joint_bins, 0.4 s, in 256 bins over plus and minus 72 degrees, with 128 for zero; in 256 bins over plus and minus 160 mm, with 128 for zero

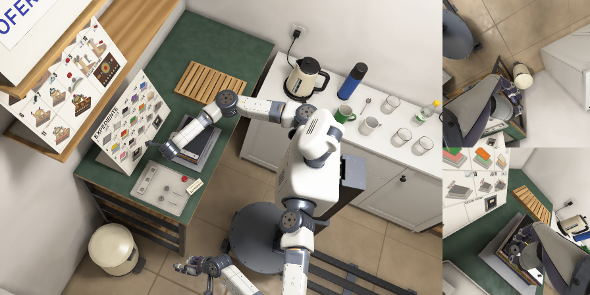R joints 76 12 -94 65 59 -112 144, 605 -150 89, -2 -4 -100, -3 -100 4, 18, tips 15 30 124, 23 62 125, 6 63 125, -10 43 56, -22 41 52. L joints 45 95 -70 131 46 -43 -125, 463 403 160, 95 -3 -31, 31 1 95, 10, tips 15 -34 124, 24 -59 125, 7 -60 125, -10 -40 66, -21 -39 59. Torso joints 778. Camera 398 645 1703, -1 -46 -89, -98 -17 10

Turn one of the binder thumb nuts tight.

133 132 120 139 129 135 122 45 127 123 129 129 131 129 128 132 129 128 128 128 128 129 127 128 128 128 128 128 128 128 26 128 128 128 128 128 128 128 128 128 128 128 128 128 128 128 128
